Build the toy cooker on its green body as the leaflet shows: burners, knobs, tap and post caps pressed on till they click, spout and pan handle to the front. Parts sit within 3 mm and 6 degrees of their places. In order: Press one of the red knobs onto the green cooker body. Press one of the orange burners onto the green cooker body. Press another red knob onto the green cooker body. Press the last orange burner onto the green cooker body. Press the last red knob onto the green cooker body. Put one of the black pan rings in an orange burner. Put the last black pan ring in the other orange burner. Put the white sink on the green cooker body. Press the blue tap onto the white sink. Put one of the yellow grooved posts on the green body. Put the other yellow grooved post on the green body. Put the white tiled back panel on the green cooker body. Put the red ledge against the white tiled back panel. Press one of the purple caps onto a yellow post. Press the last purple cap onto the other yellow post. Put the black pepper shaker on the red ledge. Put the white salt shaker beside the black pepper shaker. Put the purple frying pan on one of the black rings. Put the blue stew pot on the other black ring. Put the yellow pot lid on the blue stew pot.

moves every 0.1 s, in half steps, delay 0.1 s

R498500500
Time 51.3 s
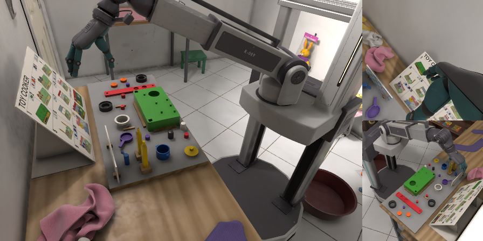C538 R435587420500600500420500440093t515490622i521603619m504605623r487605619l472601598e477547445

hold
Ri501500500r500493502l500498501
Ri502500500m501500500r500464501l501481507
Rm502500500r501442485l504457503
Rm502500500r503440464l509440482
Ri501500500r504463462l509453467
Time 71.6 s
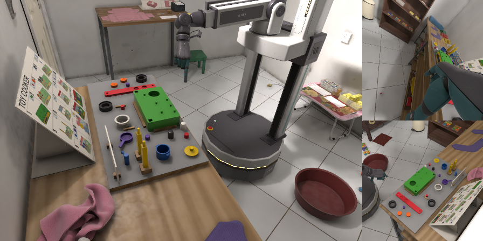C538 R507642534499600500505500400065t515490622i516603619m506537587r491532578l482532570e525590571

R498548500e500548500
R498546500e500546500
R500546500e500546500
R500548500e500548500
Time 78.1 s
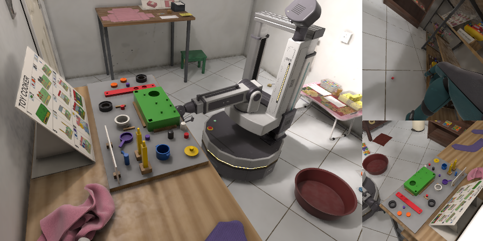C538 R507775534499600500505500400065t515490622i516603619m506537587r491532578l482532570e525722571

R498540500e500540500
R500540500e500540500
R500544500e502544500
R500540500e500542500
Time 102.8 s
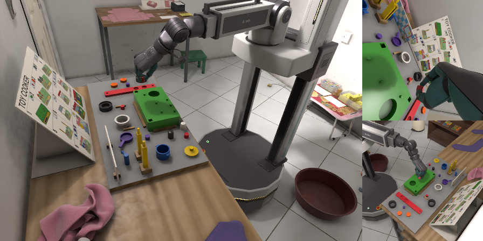C538 R462622472478589539415502448000t516538621i515565622m507532570r492529564l483531557e516573487

R400574541546584516500
R406588537544576510500
R420598531538564504500
R446594521526544500500
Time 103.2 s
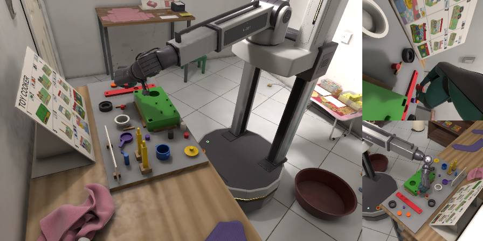C538 R442641482506569572400500508000t516538621i515565622m507532570r492529564l483531557e486599461

R472576514514524500500
R490544506
hold
R498502500500500500500
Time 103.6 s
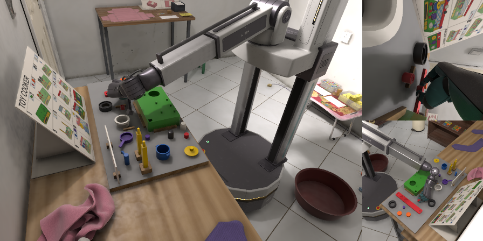C538 R439651483513564575402499518000t516538621i515565622m507532570r492529564l483531557e479610458

hold
hold
R500504500
R500510500
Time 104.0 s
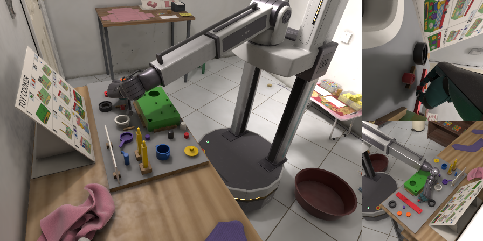C538 R438651483513564575402499519000t516538621i515565622m507532570r492529564l483531557e479610458

R498512500
R498510500
R498508500
R498500500
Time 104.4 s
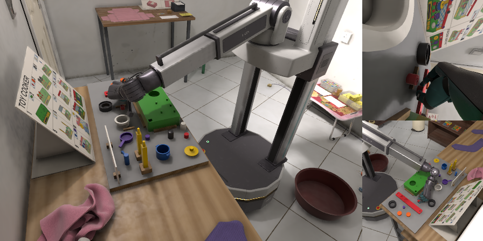C538 R439653483513564575402499519000t515538620i515564622m507532570r492529564l483531557e479612458

hold
hold
hold
hold
hold
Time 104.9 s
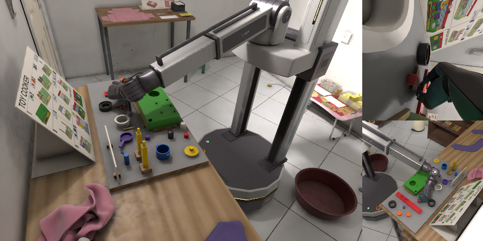C538 R438653483513564575402499519000t515538620i515564622m507532570r492529564l483531557e478612458

Rt501508497i501492499
Rt500501500i500499500r500500499l501500500
Rt500499500i500500499r500499500l499500500
Ri500500499r499500500l500500501
Rt500500499i500501500r500501500l500500501
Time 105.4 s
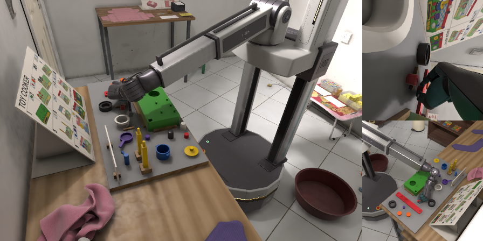C538 R438653483513564575402499519000t515536621i515565623m507532570r492528565l483531557e479612458

Rt500499500i500501500r500501500l501500500
Rt500496500i500504500
R498488494i500504500
R496466484t500495500m500500503r500500503l500500502
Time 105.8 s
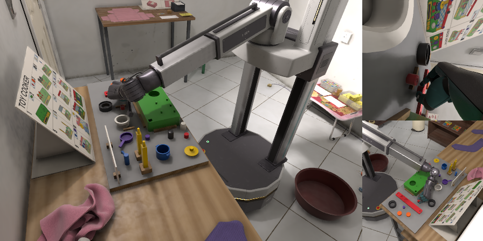C538 R438653483513564575402499519000t515535621i515567623m507532570r492529565l483531557e479612458

R494448484484506504500t501493501i500503500m500499507r500499505l500500508
R496442502454520512500i500502500m500502508r500499506l500500506
R500448522430530519500t500495501i500501500m500501506r499502508l500500506
R502460528418532527500i500499500m499504507l500501507
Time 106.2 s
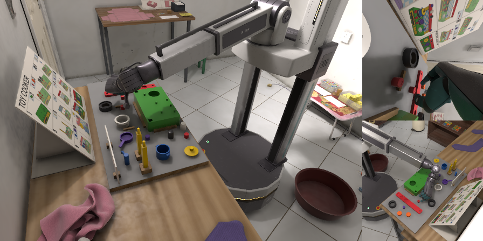C538 R438644481515575564403499525009t515527621i515571623m507532576r492528570l483531562e477600460

R504472526422532531500m499503508r499502505
R504480522432530531500m499502507l499502504
R504486516450522525500m500501504r500501501l500501502
R502492510476510514500l500501502
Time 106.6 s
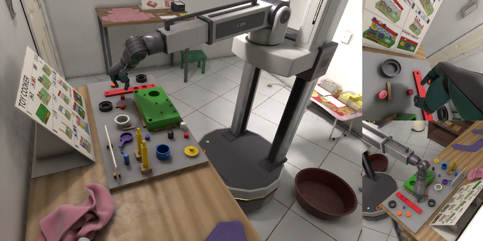C538 R438638484506599511412500547013t515525622i515570623m506536585r491531577l482532569e483586481

hold
R498502500500500500500
hold
Rt500499500i500502500m500500501
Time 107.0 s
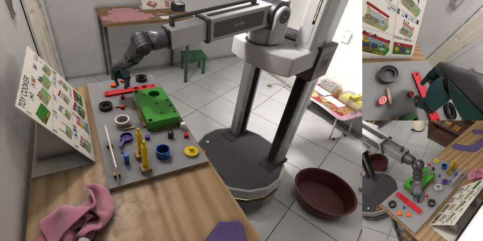C538 R438637485500600500414500551013t515525622i515570623m506536586r491532578l482532570e486585486

R498500500t500493502i501509501m499505510
Rt500481502i502520499m498523527
Rt500473501i505526497m498544534
Rt500474499i506523496m501553524
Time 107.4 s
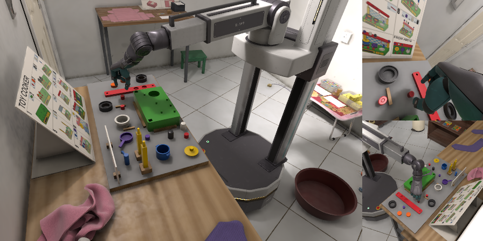C538 R438637485500600500414500551030t515517624i516580623m505543599r491532578l482532570e486585486

Rt500483498i506514497m502546509
Rm502527500
Rm501512499
hold
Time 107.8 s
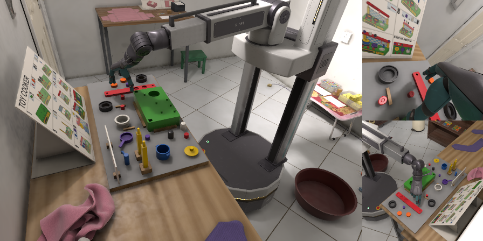C538 R438637485500600500414500551093t515491623i523603619m506601623r491532578l482532570e486585486

R498504500t500502500i500497501m500496500
R498514500t500506500i500494502m500491500
R498526500500502500500t500509500i500491503m500489500
R498538500t500511499i500490502m500489500
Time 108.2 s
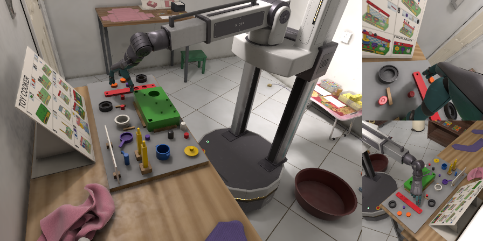C538 R438638485501600500414500551092t515493622i524601620m506600623r491532578l482532570e485586486

R498536500t500510500i500490502m500489500
R500520500t500510500i500490501m500489500
Rt500510500i500490501m500489500
Rt500508500i500490500m500489500
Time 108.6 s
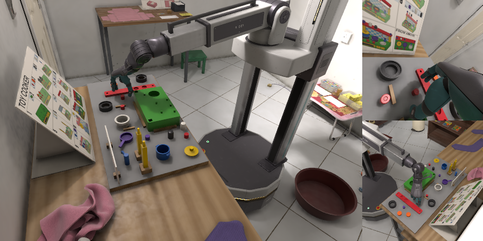C538 R438645485500600500414500551066t515506622i524588623m506586623r491532578l482532570e485591486

Rt500507500i500489500m500489500
Rt500506500i500491500m500495500
Rt500507500i500496500m500495500
Rt500507500i500496500
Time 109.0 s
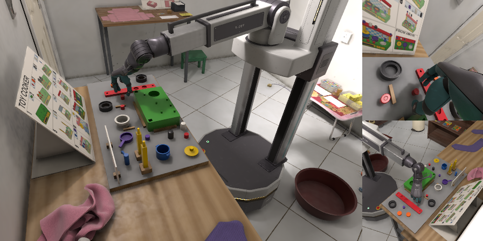C538 R438645485500600500414500551043t515516622i524574623m506573623r491532578l482532570e485591486

Rt500503500i500498500m500499500
Rt500502499i500495499m500496499r500499499
Ri500499500m500499500
R498512502t500504500
